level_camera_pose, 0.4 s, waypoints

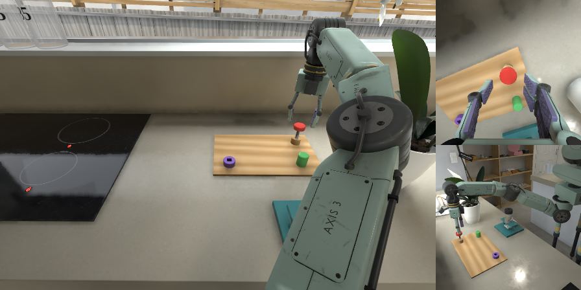R 273 341 591, 0 100 -1, 92 0 -39, 60. Base. Head 16 37. Camera 454, 0 61 80, 100 0 0
R568585398500600499592500461060 B500500500 E500500

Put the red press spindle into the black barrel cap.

R569597400500600500593500462060
